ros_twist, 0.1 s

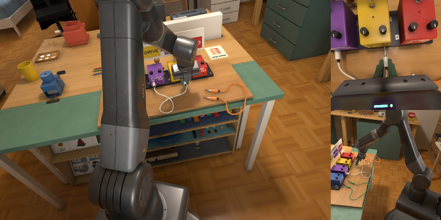R 625 -27 58, 33 15 -93, 40 -92 0, 12. Camera -105 -208 631, 66 27 -70, 26 -96 -13

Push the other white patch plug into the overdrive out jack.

twist: {linear: {x: 0.068, y: 0.029, z: 0.001}, angular: {x: 0.00, y: 0.00, z: 0.00}}
gripper: {position: 0.000}
